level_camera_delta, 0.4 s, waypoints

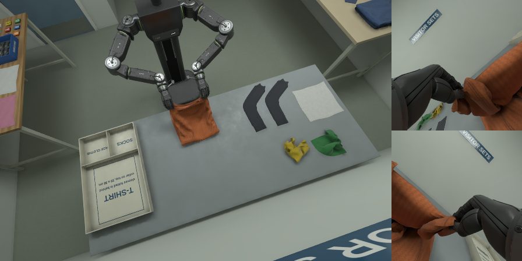R -224 1022 551, 23 77 -60, 28 -64 -71, 1, tips 13 29 104, 18 43 106, 3 42 107, -11 39 103, -23 39 91. L -21 1021 616, 15 77 -62, -19 64 74, 0, tips 13 -32 105, 18 -43 106, 3 -39 106, -10 -38 102, -23 -40 92. Base. Camera 1187, -6 93 35, 100 7 0

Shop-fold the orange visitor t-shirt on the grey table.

R484624551463500485499t507542472i495473484m502484491r500500500l500500500 L483624550462501490501t507457470i496527485m502513492r500500500l501500500 B500500500
